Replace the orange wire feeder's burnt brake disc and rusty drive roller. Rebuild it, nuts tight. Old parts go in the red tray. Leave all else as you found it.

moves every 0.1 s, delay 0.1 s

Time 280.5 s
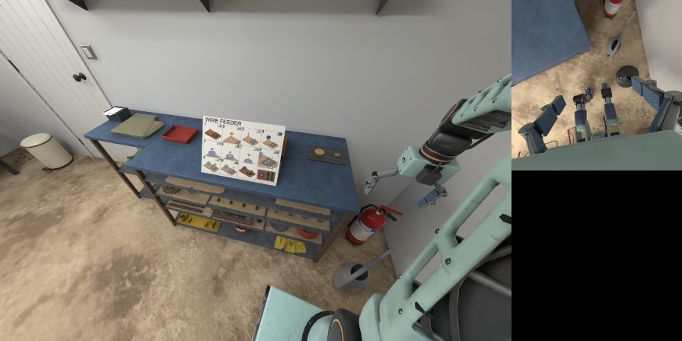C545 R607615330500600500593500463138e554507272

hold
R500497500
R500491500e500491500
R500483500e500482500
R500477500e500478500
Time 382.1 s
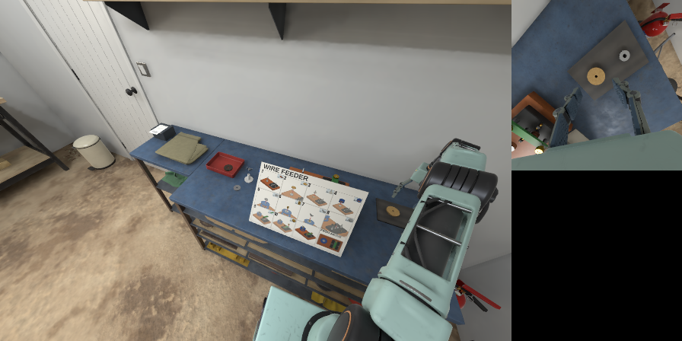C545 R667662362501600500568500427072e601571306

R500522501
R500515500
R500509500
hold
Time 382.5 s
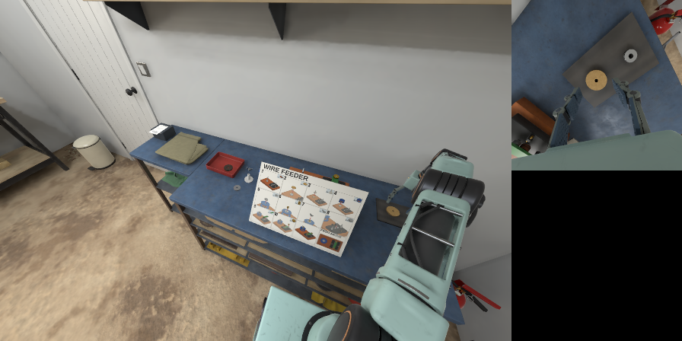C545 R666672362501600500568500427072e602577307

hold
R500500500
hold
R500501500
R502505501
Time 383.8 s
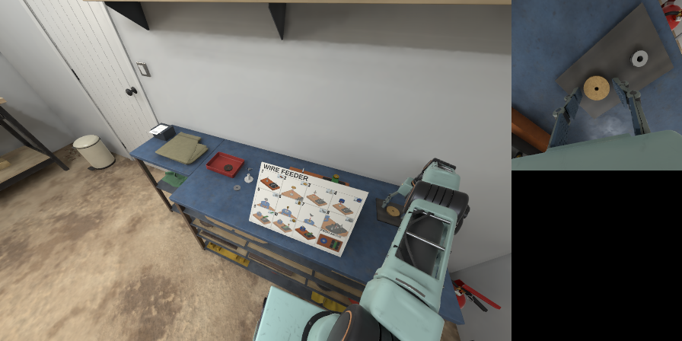C545 R667683363501600500568500427072e603587307

hold
R500500500500500500460
R501500500500500500460
R501500499500500500460
R500500499500500500460
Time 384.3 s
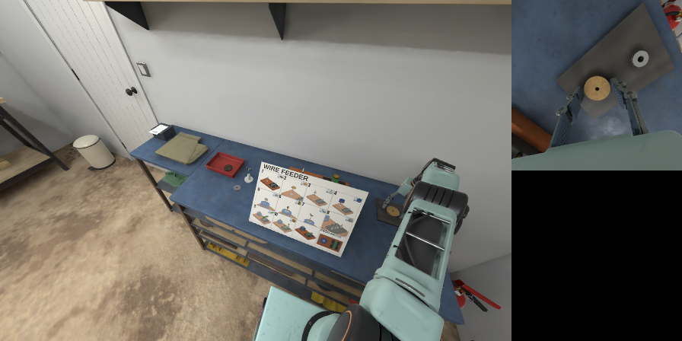C545 R667683363501600500568500427058e604587307

R499501500500500500490
R500501501500500500490
R500501500500500500490
hold
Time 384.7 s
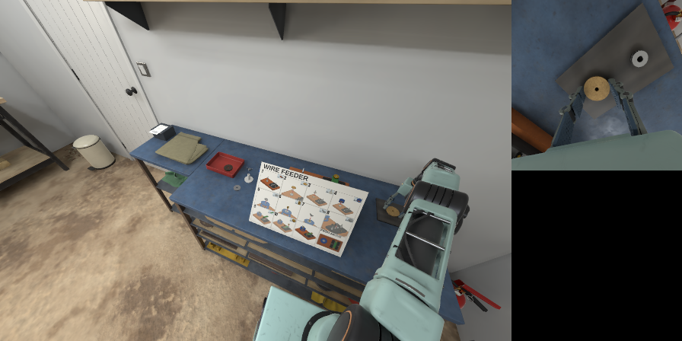C545 R667683363501600500568500427054e603587307

hold
hold
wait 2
R500495500
R499487501
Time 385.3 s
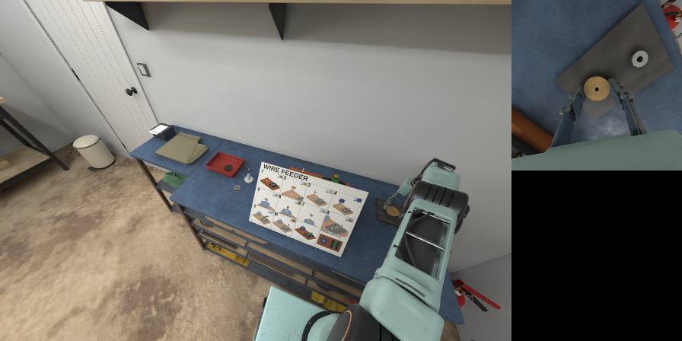C545 R667683362501600500568500427054e603587307

R494474503500499500500
R488466505500497501500
R478464510500494500500
R469468514500491500500
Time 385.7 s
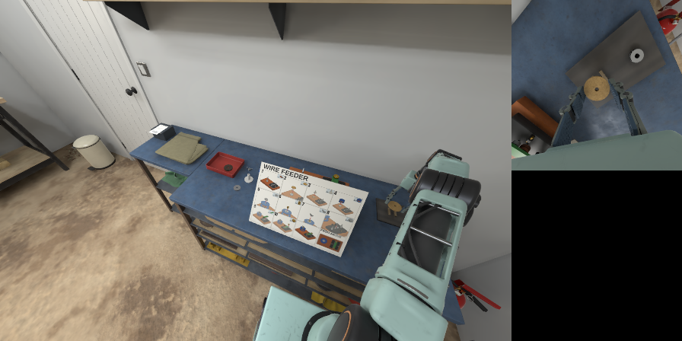C545 R662669365501600501572500430054e599572309

R464471517499490500500
R462471518499490501500
R463473517499490501500
R462472517500490501500
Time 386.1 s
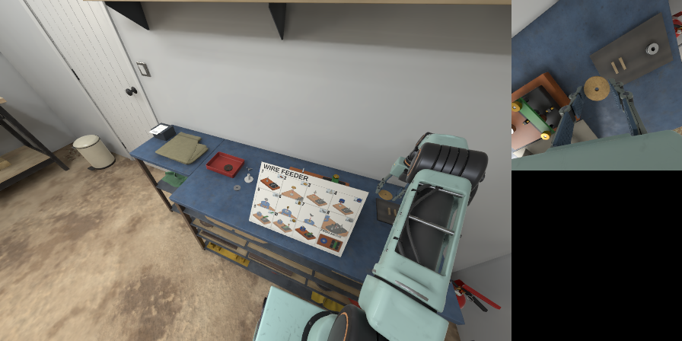C545 R646657373501600501582500442054e589558311

R463472517500490500500
R463473517500490500500
R464479516499491501500
R467486516500491501500
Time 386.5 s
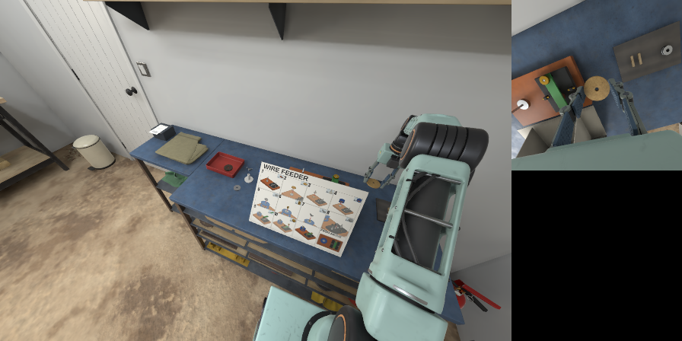C545 R632647379501600501589500453054e582550312

R477499511500494500500
R489510505500497500500
R497513502
R500508501
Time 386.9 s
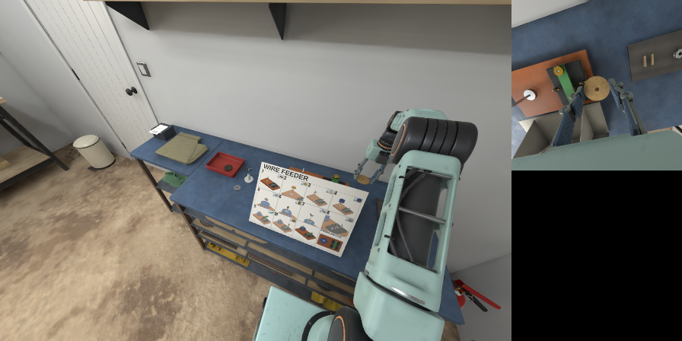C545 R623647383500600501592500461054e577548313

R500503500
hold
hold
hold
hold
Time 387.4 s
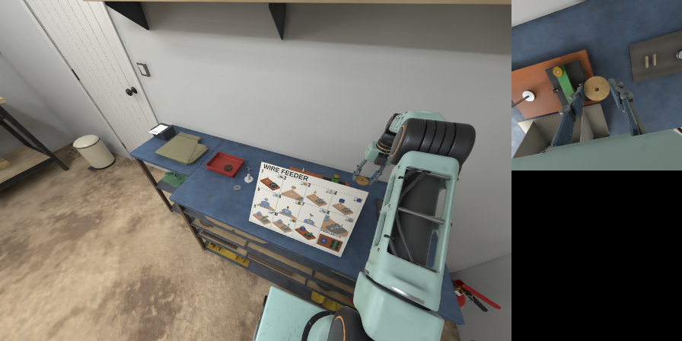C545 R623649383500600501592500461054e577549314

B500502500
B500506500
B500511500
B500515500
B500519500
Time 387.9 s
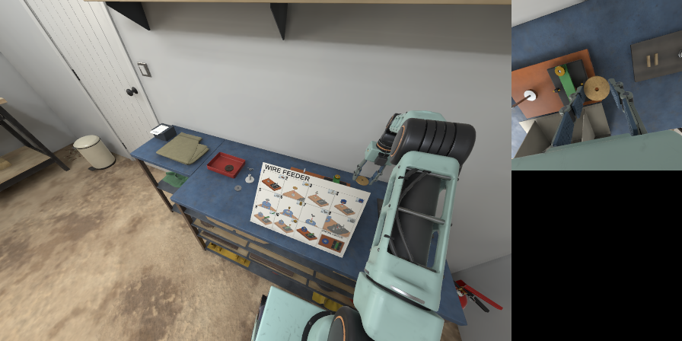C545 R623649383500600501592500461054e576549314

B500522501
B500526501
B500529500
B500532500
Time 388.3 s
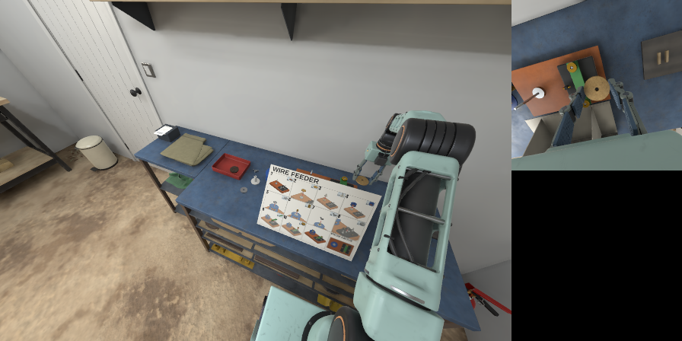C545 R623649383500600501592500461054e575549314

B499533501
B499535501
B500536500
B500537500
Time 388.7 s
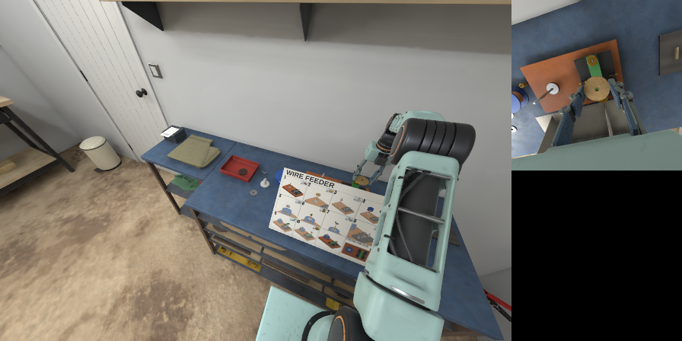C545 R623649383500600501592500461054e577549314

B500538501
B500537501
B500536500
B500535500
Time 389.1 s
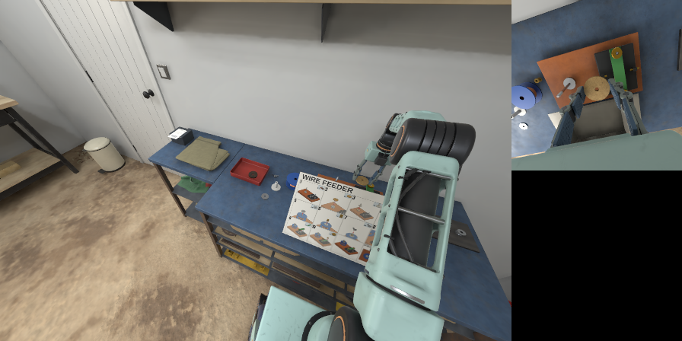C545 R623649383500600501592500461054e575549314

B500532501
B500530501
B500527500
B499524500
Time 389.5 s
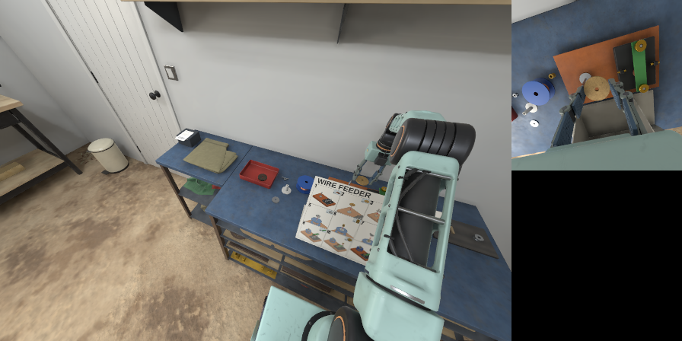C545 R623649383500600501592500461054e576549314

B499521500
B500517500
B500513500
B500509501
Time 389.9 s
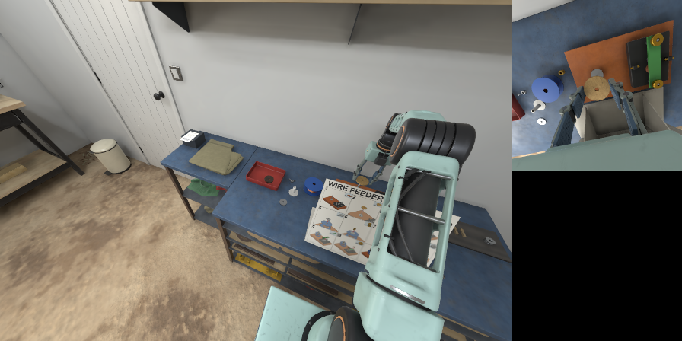C545 R623649383500600501592500461054e576549314

hold
hold
hold
hold
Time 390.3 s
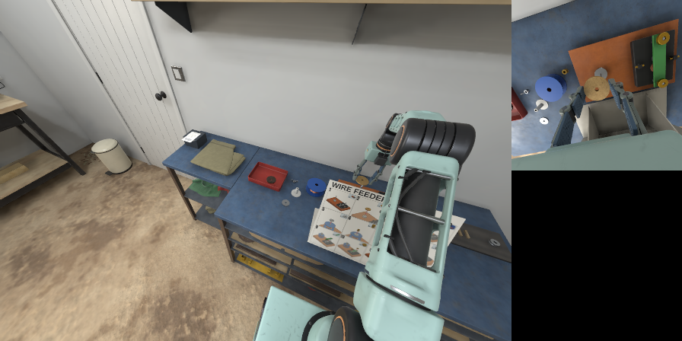C545 R623649383500600501592500461054e577549314

hold
hold
R500499500
R501496500
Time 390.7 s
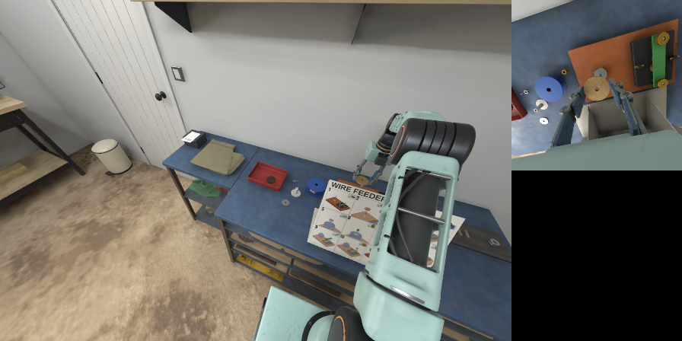C545 R623649383500600501592500461054e577549314

R502492499
R506494497
R509498496500501500500
R507505498
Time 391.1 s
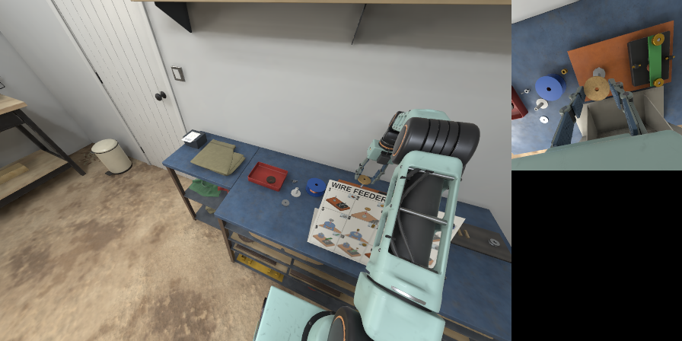C545 R625646382500600501592500460054e577548313

R502509500
R500509500
R500506500
R500503500
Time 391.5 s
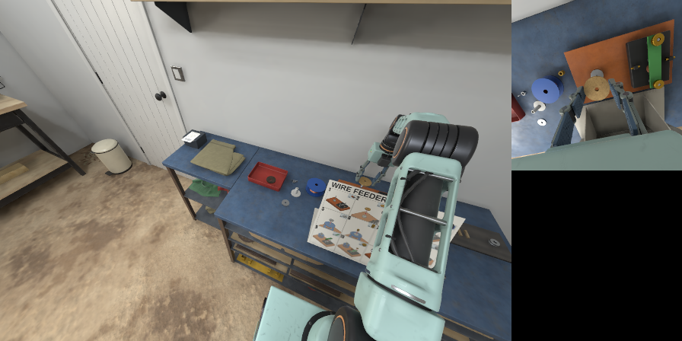C545 R626649382500600501592500460054e579550313

hold
hold
R500501500
R500504500
R500505500
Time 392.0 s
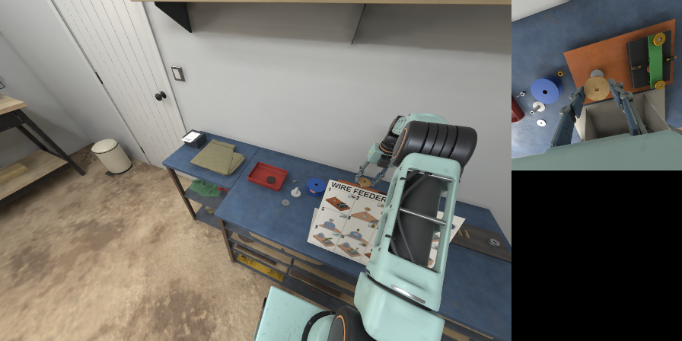C545 R626651382500600501592500460054e579550313

R500505500
R500504500
R500504500
R500503500
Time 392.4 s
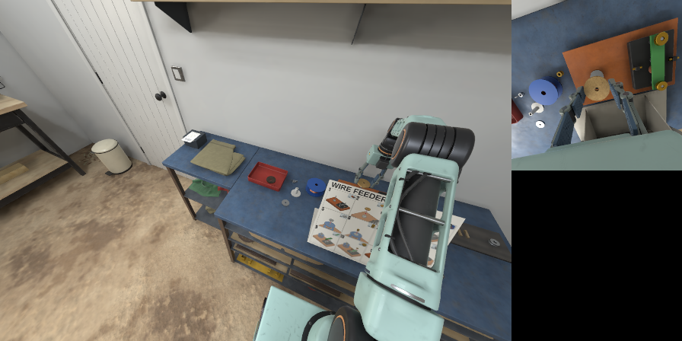C545 R626653382500600501592500460054e579551314

R500503500
hold
hold
hold
R500506500
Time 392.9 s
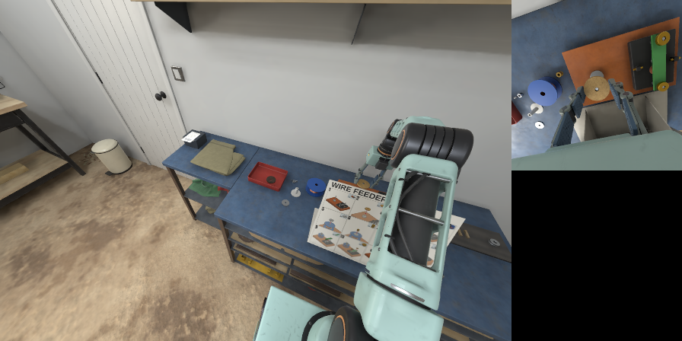C545 R626653382500600501592500460054e579552314

R500513500
R500521500
R500526500
R500529500
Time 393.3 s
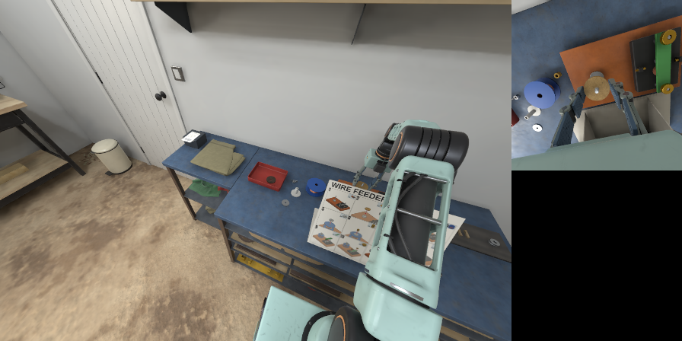C545 R626660382500600501592500460054e580556316

R500529501
R500526501
R500523500
R500517499
